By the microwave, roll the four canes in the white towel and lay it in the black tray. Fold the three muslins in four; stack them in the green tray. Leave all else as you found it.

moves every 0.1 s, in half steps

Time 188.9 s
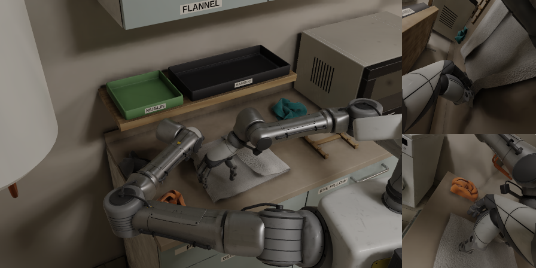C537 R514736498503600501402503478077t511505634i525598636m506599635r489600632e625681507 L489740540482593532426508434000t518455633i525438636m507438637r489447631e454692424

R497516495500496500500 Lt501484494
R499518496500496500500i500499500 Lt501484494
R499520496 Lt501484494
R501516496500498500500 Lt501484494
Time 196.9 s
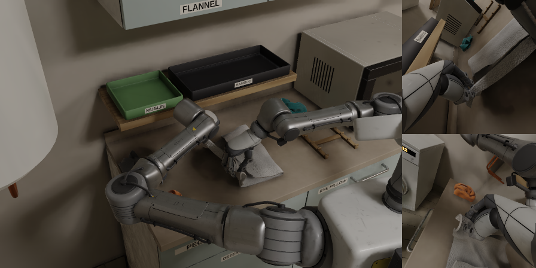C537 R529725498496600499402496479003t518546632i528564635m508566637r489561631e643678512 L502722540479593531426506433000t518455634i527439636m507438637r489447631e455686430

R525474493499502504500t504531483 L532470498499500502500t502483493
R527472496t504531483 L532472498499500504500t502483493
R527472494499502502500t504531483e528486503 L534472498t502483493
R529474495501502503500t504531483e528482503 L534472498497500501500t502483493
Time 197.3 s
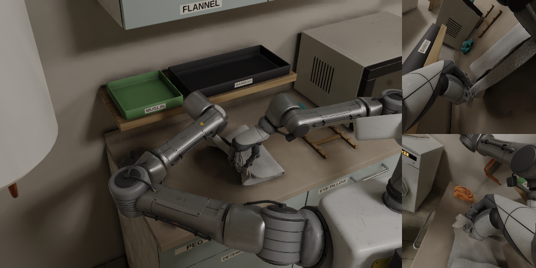C537 R534720497494600498402494481003t518546632i528564635m508566637r489561631e649676512 L508717540477592531426504433000t518455634i526439636m507438637r489447631e457684433

R531474495499502504500t504531483 L533472496497500503500t502483493e511482525
R530476497499502504500t504531483 L534472498t502483493
R530476499t504531483 L534474500t502483493
R529478501499502502500t504531483 L533478502497500501500t502483493
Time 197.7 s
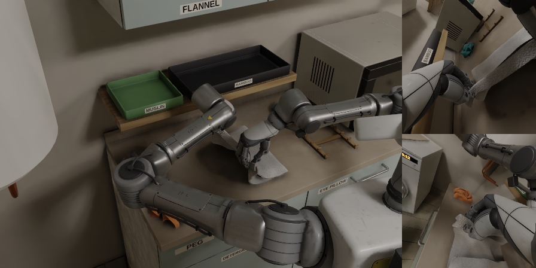C537 R540715497492600498402491482003t518546632i528564635m508566637r489561631e655673513 L515712540476593529426502433000t518455634i526439636m507438637r489447631e459681438

R528480503499502502500t504531483 L530478503497500503500t502483493
R528482505499502504500t504531483 L533478508t502483493
R529482507499502504500t504531483 L534480511499500502500t502482493
R531482508499502504500t504531483 L536482514499500502500t502482493
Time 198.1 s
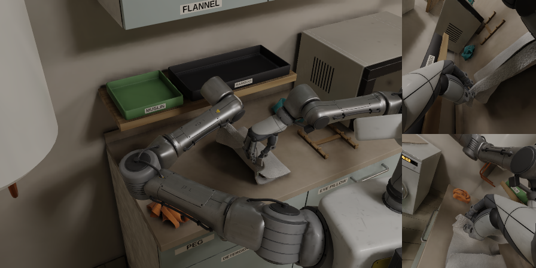C537 R545712499489599498402489483003t518546632i528564635m508566637r489561631e662672513 L521708542474593528426500433000t518455634i526439636m507438637r489447631e462679444

R532484510t504531483 L537482514t502482493
R532484510499500504500t504531483 L537482514499500502500t502483493
R532484510499502504500t504531483 L538482512499500502500t502483493
R530486510501502504500t504531483 L534484511499500502500t502482493
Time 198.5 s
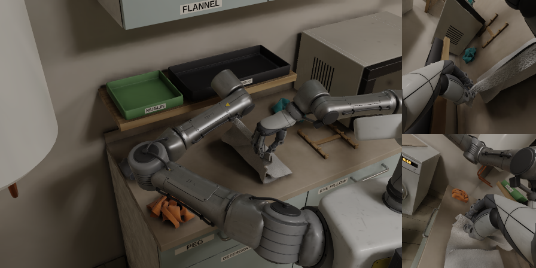C537 R551709501487599497402487484003t518546632i528564635m508566637r489561631e669672512 L528705545473593527426498433001t518455634i526439636m507438637r489447631e467677450

R525488506t504531483i494477490 L530486510499500502500t502482493
R519490506t504531483 L521490507t502482493
R511494504t504531483 L515494505t502482493
R506496500t504531483 L508496502500500500500t502482493
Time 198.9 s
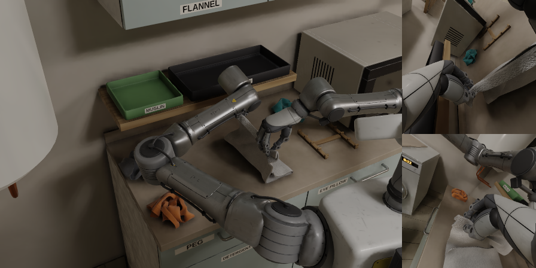C537 R555707503486599498402486484002t518546632i530562635m508566637r489561631e673671511 L533703547472592526426497433001t518455634i526439636m507438637r489447631e471676454

Rt504531483 Lt502482493
R503498499499500502500t504532483i491480491 Lt502482493
R503498499t504532483 Lt502482493
Rt504532483 Lt502482493
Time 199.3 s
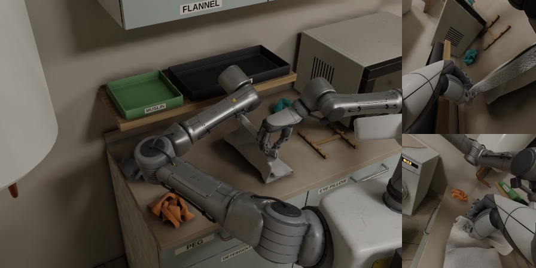C537 R555707503485599497402485484003t518546632i526564636m508566637r489560631e674671511 L533703547472593526426497433001t518455634i526439636m507438637r489447631e471676455

Rt504531483i495477490 Lt502482493
Rt504532483 Lt502482493
Rt504532483m498484493 Lt502482493
Rt504532483 Lt502482493
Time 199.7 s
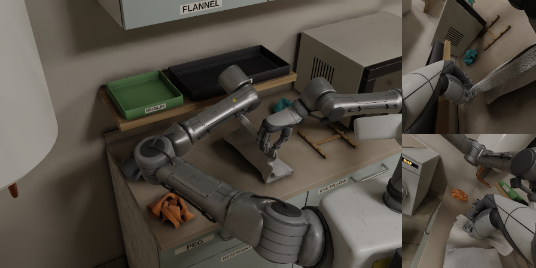C537 R555707503485599497402485484003t518546632i524565636m508566637r489560631e674671511 L533703547473593526426497433001t518455634i526439636m507438637r489447631e471676455

Rt504532482i497475489 Lt502482493
Rt504532482m499484492 Lt502482493
Rt504532482 Lt502482493
Rt504532482 Lt502482493
Rt504532482 Lt502482493
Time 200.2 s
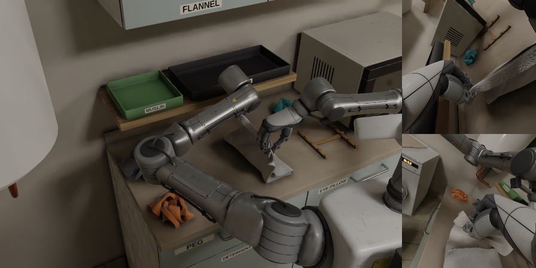C537 R555707503485599497402485484003t518546632i519566636m506564637r489559630e674671511 L533703547473593526426497433001t518455634i526439636m507438637r489447631e471676455

Rt504532482 Lt502482493
Rt504532482 Lt502482493
Rt504532482 Lt502482493
Rt504532482 Lt502482493
R504498499t504532482 L506498500499500502500t502482493
R510500501t504532482 L512498502t502482493
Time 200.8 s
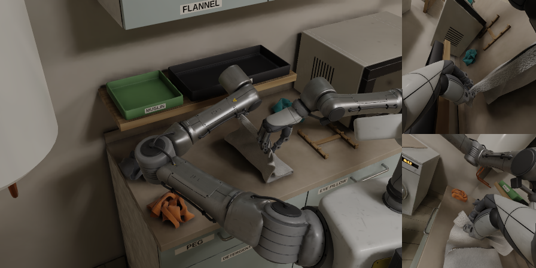C537 R555707503485599497402485484003t518546632i519566636m506564637r489559630e674671511 L533703548472592526426496433001t518455634i526439636m507438637r489447631e471676455

R517502505501502503500t504532482 L519500506497500501500t502482493
R522504509501502504500t504532482 L526502510t502482493
R528506511500500506500t504532482 L531504514499502502500t502482493
R531508514498500506500t504532482 L535504515499502504500t502482493
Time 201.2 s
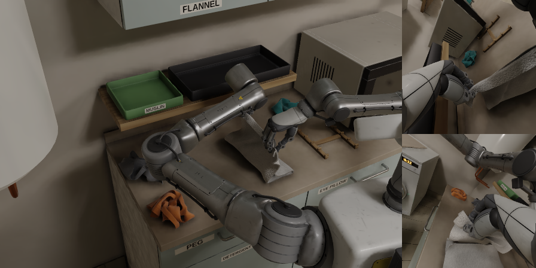C537 R559708506483598497403482485003t518546632i519566636m506564637r489559630e679673510 L537704550472593525426495433001t518455634i526439636m507438637r489447631e475676459

R529508514499502504500t504532482 L535506515t502482493
R527506513501502504500t504532482 L535506515497500501500t502482493
R526508510501500504500t504532482 L531508514499500502500t502482493
R525510512499500504500t504532482 L531508516499500502500t502482493
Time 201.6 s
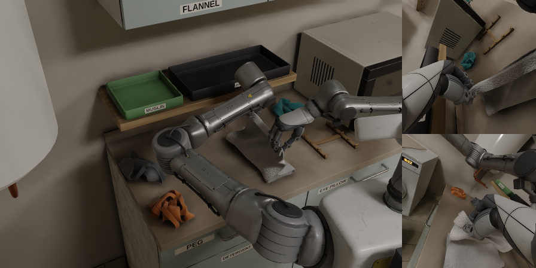C537 R565710509479598497403479485003t518546632i519566636m506564637r489559630e686676508 L544706554470593523426493433001t518455634i526439636m507438637r489447631e481677464

R523510514499500504500t504532482 L531512516499500502500t502482493
R523510514t504532482 L528514517499500502500t502482493
R523510514501502504500t504532482 L528518517499500502500t502482493
R521512513t504532482 L528518517499500502500t502482493
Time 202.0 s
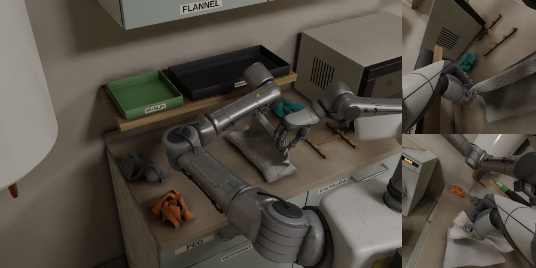C537 R570713512476597496404476485003t518546632i519566636m506564637r489559630e691678506 L551710558469592522426491433001t518455634i526439636m507438637r489447631e487678469

R521514513499500504500t504532482 L528520517499500502500t502482493
R520514515499500504500t504532482 L526520517499500502500t502482493
R520516515t504532482 L522522517499500502500t502482493
R519516514501500504500t504532482e515508492 L521522519499500502500t502482493
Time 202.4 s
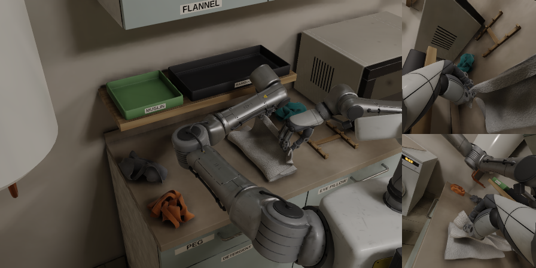C537 R574717516474597496405474485003t518546632i519566636m506564637r489559630e695680504 L556714562467592521426489434001t518455634i526439636m507438637r489447631e494680473

R516520516t504532483 L521526519499502502500t502482493
R515522518501502504500t504532483 L519528519499500502500t502482493
R513524517t504532483 L517530520499500502500t502482493
R513524517499500504500t504532483 L515530519499500502500t502482493
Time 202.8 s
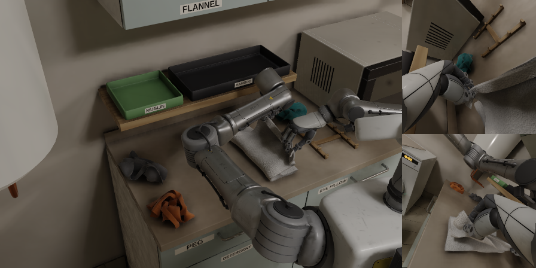C537 R577722520471596496405471486003t518546632i519566636m506564637r489559630e698683502 L560721567466592520426487434001t518455634i526439636m507438637r489447631e500682476

R512524514499500504500t504532483 L513530517499500502500t502482493e528506511
R510522514t504532483 L512530516t502482493
R509524511501502503500t504532483 L508528515t502482493
R507524511501500504500t504532483 L506530514t502482493
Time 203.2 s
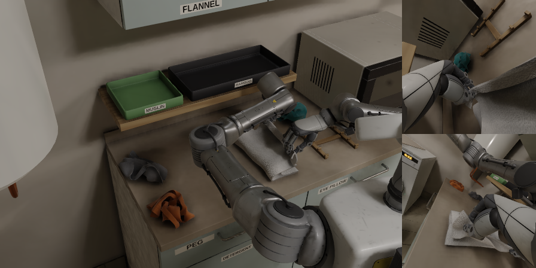C537 R579727523469595495406469486002t518547632i519566636m506564637r489559630e700687501 L562727571465592519426486434001t518455634i526439636m507438637r489447631e505684478

R507528511t504532483 L504530514t502482493
R506526513499500502500t504532483 L504532514t502482493
R506526508499502502500t504532483 L505530512t502482493
R504524508t504532483 L501526511t502482493
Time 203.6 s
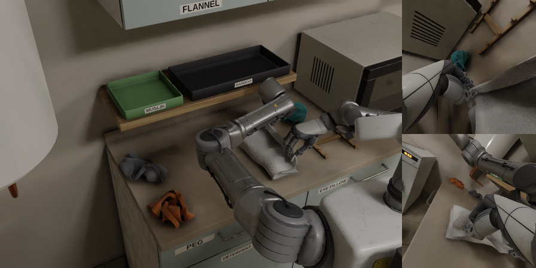C537 R580733526467594495407467486002t518547632i519566636m506564637r489559630e700691500 L563734574465592519426486434001t518455634i526439636m507438637r489447631e509687479

R503518503501500503500t504532483 L501520509t502482493
R502512501t504532482 L501514504t502478491i496515494m499511495
Rt504532482 L497506501t503474489i496517493m499512494
Rt504532483 Lt503471486i495519492m499514494
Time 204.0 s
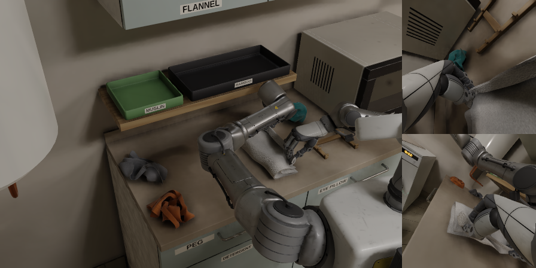C537 R581735527466594495407466485002t518547632i519566636m506564637r489559630e700693499 L564737575465592519426486434000t518455634i526439636m507438637r489447631e510689479

Rt504532483 L496498499t504467483i495521490m499515493
Rt504532483 Lt505464480i495524489m499516492
Rt504532482 Lt505463479i496525488
Rt504532482 Lt505462479i492522490m498516492
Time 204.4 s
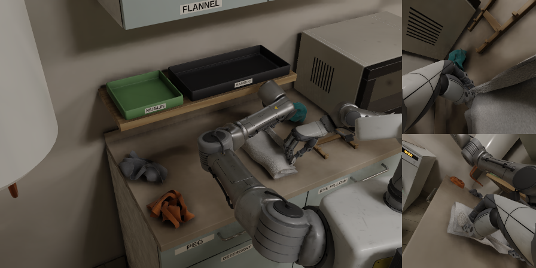C537 R581735527466594495407466485002t518547632i519566636m506564637r489559630e700693499 L564737575465592519426486434000t518455634i526441636m508438637r489447631e510689479

Rt504532483 Lt505462479i493523489
Rt504532483 Lt505462479m498517491
Rt504532483 Lt505462479r500501500
Rt504532482 Lt505462479
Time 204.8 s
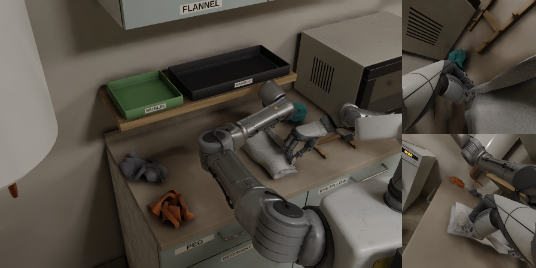C537 R581735527466594495407466485002t518547632i519566636m506564637r489559630e700693499 L564737575465592519426486434000t518455634i527441636m508439637r489448631e510689479

R499500497t504532482 L499500497t505462479
R501502498t504532482 L500502500t505462479
R502504501499500497500t504532483 L502504501501502498500t505462479
R506506502499498496500t504532483 L504504501501502496500t505462479
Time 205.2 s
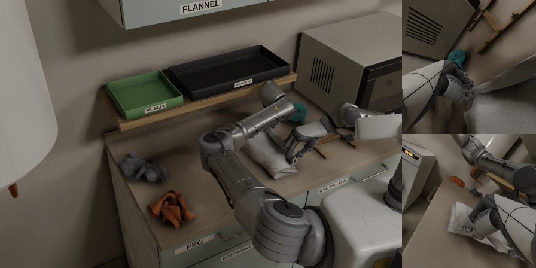C537 R581736528467594495407467485002t518547632i519566636m506564637r489559630e700694499 L564738576466592520426486434000t518455634i527441636m508439637r489448631e511689479

R506508502502498494500t504532482 L506506500504502495500t505462479
R508508502502498494500t504532482 L506508500504500495500t505462479
R508508502502498494500t504532482 L506508500502500494500t505462479
R508508502500496494500t504532482 L506506502t505462479
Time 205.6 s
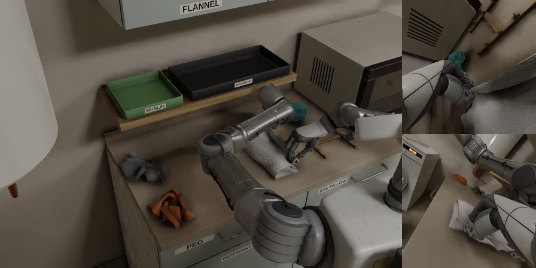C537 R583738529471596495406471483003t518546632i518566636m506564637r489559630e699693500 L566740577469593521425490434000t518455634i527441636m508439637r489448631e511692479

R506506502500498494500t503526487i503476491m500487494r500498499 L504504501501502496500t504468484i494519491m498514493r500498500
R504502501502498494500t500510496i504486495m500493496r500501500 L502500501t501484494i496510496m498509496r500496500
R503502499t499494502i505495499m500499499r500505501 L501498498501502496500t499502500i498499499m498501498r500491500
R503502497501498496500t499492502i502497499r500504501 L503498499i499502499m499503498r500495500
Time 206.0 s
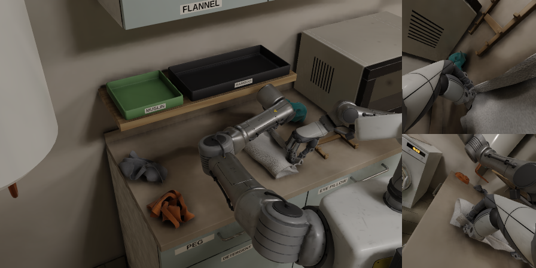C537 R584739529474597495405474481007t517542634i524564636m507565636r489562631e699692500 L567740577472593522424492435002t517457634i525439636m507438637r489443631e511692479

R503502497501500496500t498489501i502501499m500501498r500506501 L502500501t499505500i499499499m499500498r500493500
R503500499501500496500t499495501i501499500m500499499r500501500 L502500501501500498500i500501499m500502498r500498500
R503500499501500496500t499494500i501503500m500502499r500503500 L501498498501502496500t499506500i500497499m500497498r500495500
R503500499501498496500t500498500i500502500m500502499 L501498498t499503500i500498500m500499500r500498501
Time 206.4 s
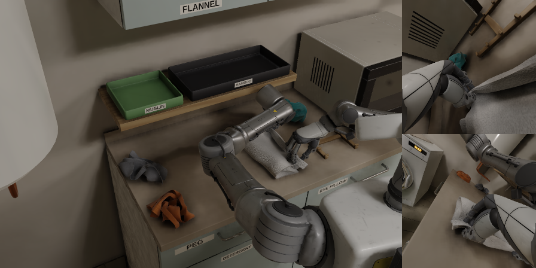C537 R586740530477597495405477481016t516533635i525565635m506565635r489566631e699692500 L568740578473594523423494436008t516463634i525438635m507438634r489438631e512693479

R503498499501498496500t500497500i500505500m500506500r500506500 Lt499505500i500495501m500495501r500495500
R503498499501500496500t500497500i500506500m500506500r500506500 L503498499t499505500i500493501m500493501r500493500
R504500499501500496500 L503496499t499505500i500493500m500493500r500493500
R506500500501500496500 L503496499
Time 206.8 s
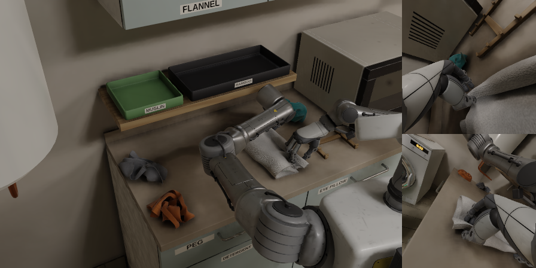C537 R587740530480598496404479480026t515530635i525571635m506572635r489572631e698691501 L568740578474594523423494436021t515468634i525431635m506431635r489430631e512693479

R506500500501500496500 L503498499
R508500501501500496500 L504498499501500498500
R510500501499500496500 L504498499
R512500502 L504498501
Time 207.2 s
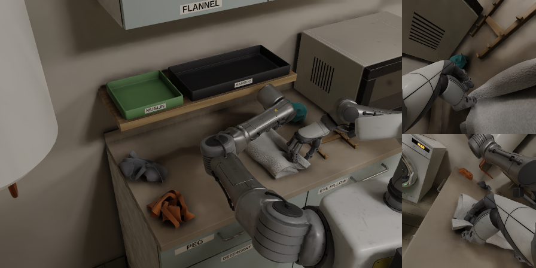C537 R589740531482598496404482480026t515530635i525572635m506572635r489572631e699690501 L569740579474594523423495436023t515469634i525430635m506430635r489429631e513693479

R514500502501500498500 L506498500
R518498504 L510498501
R523498507m500500501 L516496501
R527496509e509492497 L520496502
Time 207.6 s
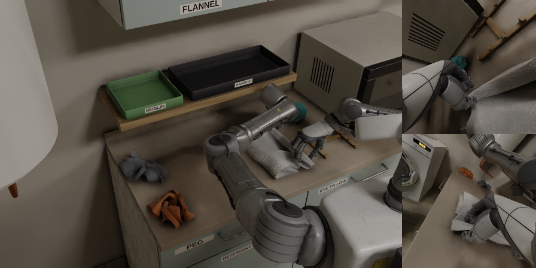C537 R593741532482598496404482480026t515530634i525572635m506572635r489572631e701690500 L572740579474594523423495436023t515469634i525430635m506430635r489429631e515693480

R527496509 L522494503
R527496509 L522494503
R525496506 L520494498
R524494504 L516494497
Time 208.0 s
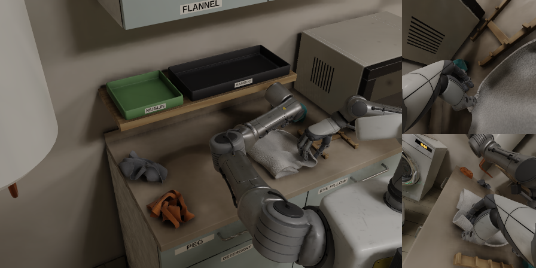C537 R599740534482598496404482480027t515529634i525572635m506572636r489572631e705688498 L577740580474594523423495436023t515469634i525430635m506430635r489429631e519692481

R521490498 L513490492
R521484494 L510482488
R520474490 L509472484498500499500
R521464486 L511466480
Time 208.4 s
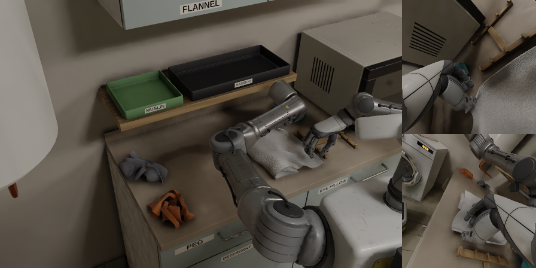C537 R603737534482598496404482480027t515529634i525572635m506572636r489572631e708686496 L579737579474594523423494436023t515469634i525430635m506430635r489429631e520691481

R523460482 L511462478497500497500
R521460481 L509462480
R513468485 L507468483
R508476488 L504476487498500499500
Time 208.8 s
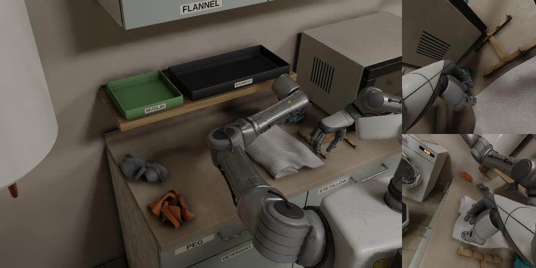C537 R608729531483598496404482480027t515529634i525572635m506572636r489572631e713682493 L581729575475595521423495436023t515469634i525430635m506430635r489429631e518688482

R504486493 L502486492
hold
hold
hold
hold
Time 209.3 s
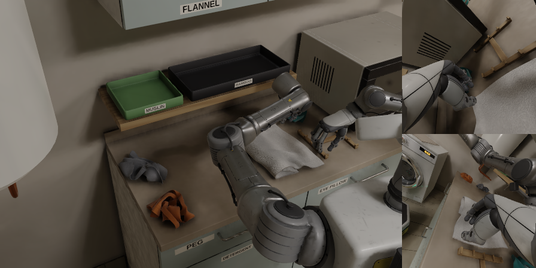C537 R608728530483598496404482480027t515529634i525572635m506572636r489572631e714681493 L582728575476595521423494436023t515469634i525430635m506430635r489429631e518687482

R497498497
R495496496 L497498497
hold
R497498497
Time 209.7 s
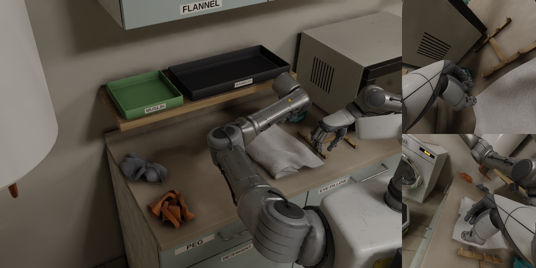C537 R608728530483598496404482480027t515529634i525572635m506572636r489572631e714681493 L581728575476595521423494436023t515469634i525430635m506430635r489429631e518687482

hold
hold
Li500499500
Lt498511502i501484501m500492501r500498500
Lt494536500i501458495m501469499r500482501
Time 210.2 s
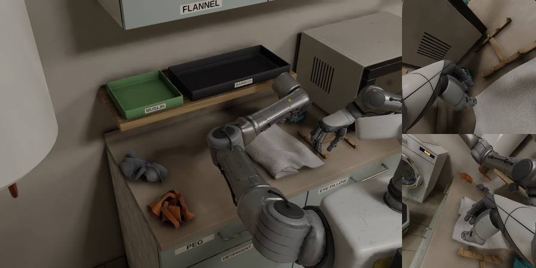C537 R608728530483598496404482480027t515529634i525572635m506572636r489572631e713681493 L581728575476595521423494436027t515471635i525426636m506429635r488429631e518687482

Lt492553492i500440483m500445489r500455495
Lt493554483i499448479m500442481r500440484
Lt496538481m499457478r500449479
Li500486489
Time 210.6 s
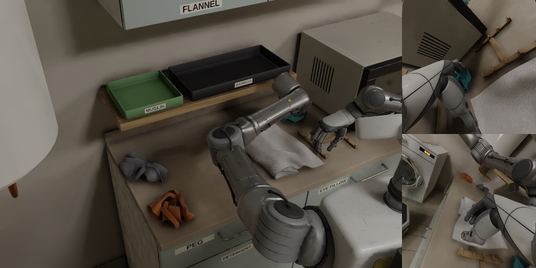C537 R608728530483598496404482480027t515529634i525572635m506572636r489572631e713681493 L581728575476595521423494436104t506535620i525362616m506362616r488365616e518687482

hold
Lt500503497r500494495
Lt500502498
hold
